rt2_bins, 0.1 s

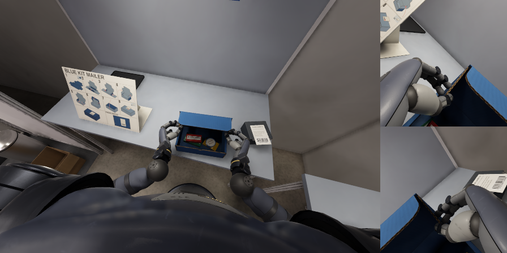R 408 -118 166, 76 56 -34, 60 -80 0, 6, tips 15 37 125, 25 60 127, 7 57 125, -10 43 56, -22 42 51. L 408 107 165, 76 -56 -34, -60 -80 -1, 6, tips 18 -41 124, 24 -64 126, 6 -60 124, -11 -43 56, -22 -41 51. Base. Camera 117 10 668, 51 8 -86, 16 -99 0

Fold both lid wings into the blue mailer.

0 122 128 118 128 128 127 255 128 128 128 128 128 128 128 128 128 128 128 128 128 128 128 122 128 118 127 128 130 254 128 128 128 128 128 128 128 128 128 128 128 128 128 128 128 128 128 128
